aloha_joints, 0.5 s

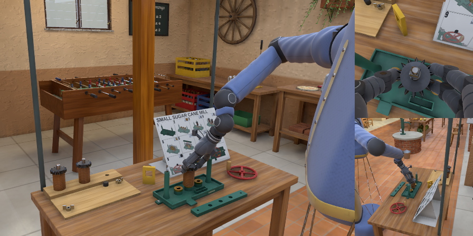R joints 86 68 -121 131 -44 -53 -118, 607 -390 121, 53 -10 -84, -27 -96 -5, 48, tips 0 -36 176, 15 36 178, -15 34 177. Torso joints 849. Base. Camera 220 802 685, 34 -90 -27, -93 -36 3
[1.506, 1.190, -2.118, 2.284, -0.769, -0.920, -2.067, 0.32, 0.000, -0.036, 0.176, 0.015, 0.036, 0.178, -0.015, 0.034, 0.177, 0.849, 0.000, 0.000, 0.000]

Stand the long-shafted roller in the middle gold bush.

[1.507, 1.190, -2.116, 2.284, -0.771, -0.919, -2.066, 0.35, 0.000, -0.039, 0.176, 0.015, 0.039, 0.178, -0.015, 0.037, 0.177, 0.849, 0.000, 0.000, 0.000]
